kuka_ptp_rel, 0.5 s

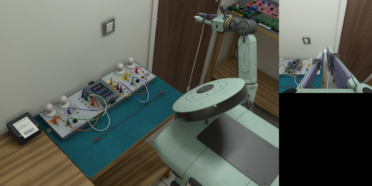R joints 110 105 -38 69 -59 75 -20, 524 -478 1345, 96 0 -26, 0 -100 0, 11. Torso joints 584. Base. Camera -166 676 2112, 48 -52 -70, -70 -71 5

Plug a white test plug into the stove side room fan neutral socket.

PTP_REL {A1 -0.02, A2 0.23, A3 0.11, A4 -0.30, A5 0.09, A6 0.18, A7 -0.02}
GRIP(2.0)
